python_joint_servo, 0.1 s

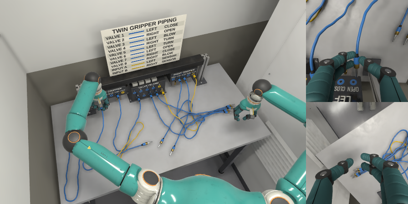R joints 129 69 -86 99 112 -92 -32, 499 -182 203, -1 0 -100, 1 100 0, 15, tips 0 -16 146, 12 16 146, -12 16 147. L joints 87 98 -60 76 100 -93 -60, 486 555 135, 0 1 -100, -47 88 1, 6, tips 0 12 145, 12 -11 146, -12 -13 147. Torso joints 406. Base. Camera -127 199 1128, 57 7 -82, 14 -99 2
right.servo_j([2.255, 1.207, -1.498, 1.725, 1.961, -1.612, -0.564])
right.gripper.move(0.015)
right.move_thumb(0.000, -0.016, 0.146)
right.move_index(0.012, 0.016, 0.146)
right.move_middle(-0.012, 0.016, 0.147)
left.servo_j([1.520, 1.714, -1.044, 1.332, 1.752, -1.630, -1.049])
left.gripper.move(0.006)
left.move_thumb(0.000, 0.012, 0.145)
left.move_index(0.012, -0.011, 0.146)
left.move_middle(-0.012, -0.013, 0.147)
torso.move(0.406)
base.move(0.000, 0.000, 0.000)

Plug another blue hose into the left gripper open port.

right.move_thumb(0.000, -0.017, 0.146)
right.move_index(0.012, 0.017, 0.147)
left.servo_j([1.541, 1.667, -1.038, 1.265, 1.724, -1.654, -1.106])
left.gripper.move(0.000)
left.move_thumb(0.000, -0.004, 0.139)
left.move_index(0.012, 0.000, 0.142)
left.move_middle(-0.012, -0.001, 0.142)
